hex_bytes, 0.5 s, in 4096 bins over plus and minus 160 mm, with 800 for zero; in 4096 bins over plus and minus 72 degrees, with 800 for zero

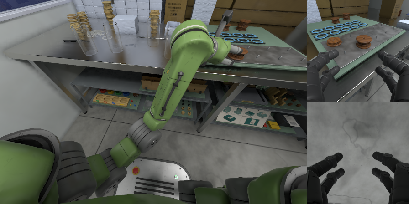R 502 795 -60, 0 100 0, 5 0 100, 57, tips 18 -37 147, 18 37 147, -18 37 147, -18 -37 147. L 255 188 389, 70 34 62, 66 1 -75, 74, tips 18 45 147, 18 -45 146, -18 -46 147, -18 46 146. Base. Camera 1034, 0 79 61, 100 0 0

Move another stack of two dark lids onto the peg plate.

8008008008008008008B580080080080080080080080080080080080027386A5415B78098D768B800800800800800800800800800800800800800800800
